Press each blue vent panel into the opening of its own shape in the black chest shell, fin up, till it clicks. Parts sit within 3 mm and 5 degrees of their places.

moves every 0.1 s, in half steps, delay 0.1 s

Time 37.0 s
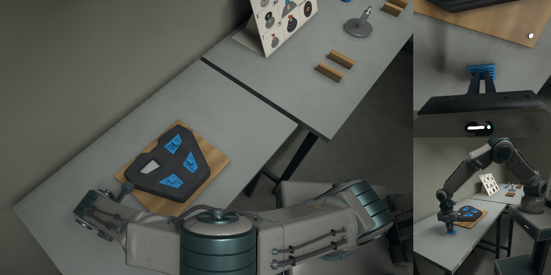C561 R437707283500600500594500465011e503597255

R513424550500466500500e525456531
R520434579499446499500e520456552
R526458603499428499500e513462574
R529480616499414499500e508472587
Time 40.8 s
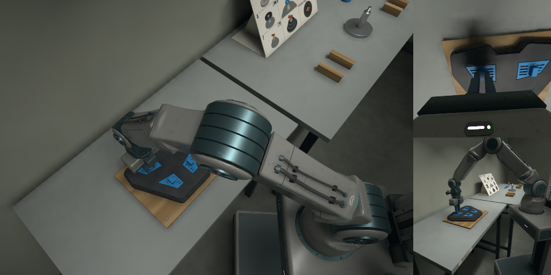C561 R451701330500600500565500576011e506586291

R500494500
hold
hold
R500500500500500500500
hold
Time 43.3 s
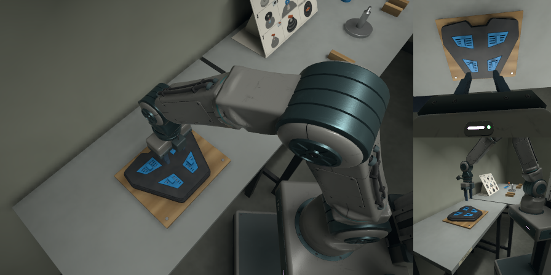C561 R474674329500600500566500576050e533565287

hold
hold
hold
hold
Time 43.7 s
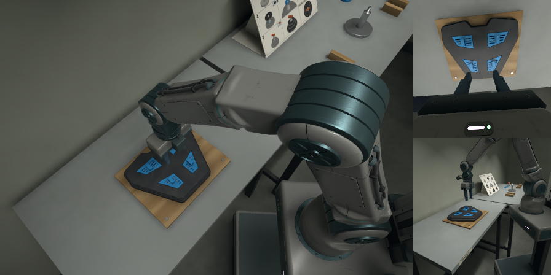C561 R474674329500600500566500576050e533565287

hold
hold
hold
hold
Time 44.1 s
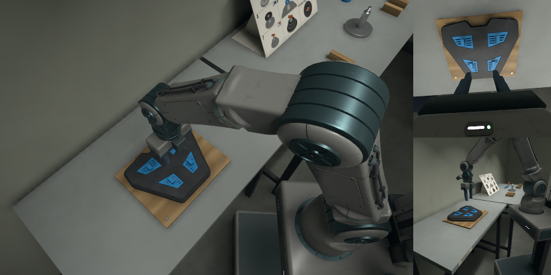C561 R474674329500600500566500575050e533565287

done
